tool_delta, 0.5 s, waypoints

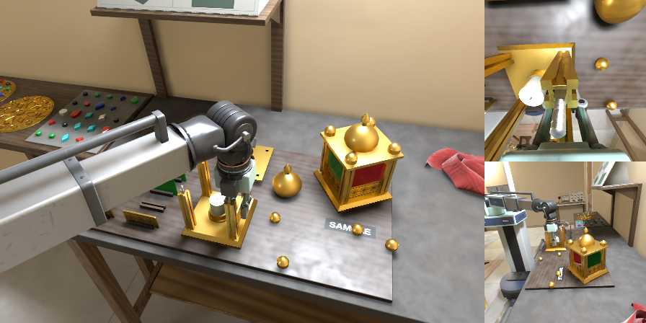R -42 589 494, 0 100 0, 96 0 -29, 15. Camera 659, -4 67 74, 100 6 0

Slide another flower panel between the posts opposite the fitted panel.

R496486408500500521500
